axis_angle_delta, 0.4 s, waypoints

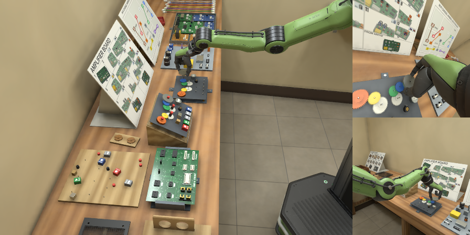R 583 -568 69, 0 0 -100, 40 -91 0, 23, tips 16 21 124, 16 72 125, 6 45 63, -10 43 56. Base. Camera 1033 663 894, -24 -73 -64, -94 33 -2

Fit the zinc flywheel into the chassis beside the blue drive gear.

position: -0.1 -0.1 -0.5; gripper: 0.8; thumb: 0.2 2.1 -0.5; index: 0.2 -2.0 -0.5; middle: 0.0 0.0 0.0; ring: 0.0 0.0 0.0
base: 0.0 0.0 0.0
